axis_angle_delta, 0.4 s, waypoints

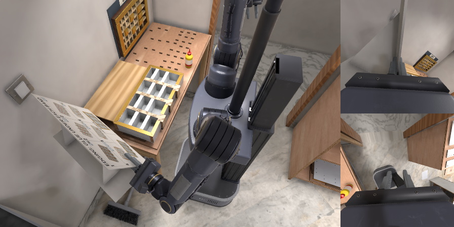R -28 -494 1168, -34 -3 -94, -93 16 33, 31. L 338 416 1107, 90 -44 1, -38 -78 50, 3. Base. Camera 85 693 1879, 16 -54 -83, -96 -27 -2

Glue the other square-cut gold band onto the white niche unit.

right position: 0.0 0.0 0.0
left position: 4.4 -9.0 0.0; rotation: 0.00 -0.02 -1.00 26.3; gripper: 0.0
base: 0.0 0.0 0.0
